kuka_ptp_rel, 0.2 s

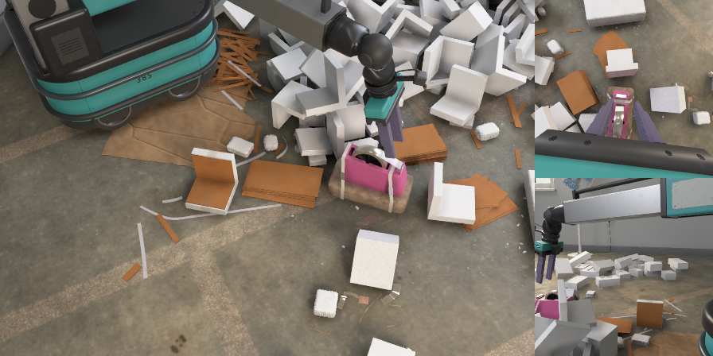R joints 68 85 341 4 -70 -14, 405 -853 205, 15 -21 -97, -82 -57 0, 46. Torso joints 23. Camera -259 -1558 1257, 27 57 -78, 87 -49 -6

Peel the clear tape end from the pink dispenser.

PTP_REL {A1 0.10, A2 -0.99, A3 -10.0, A4 0.87, A5 2.87, A6 -0.90}
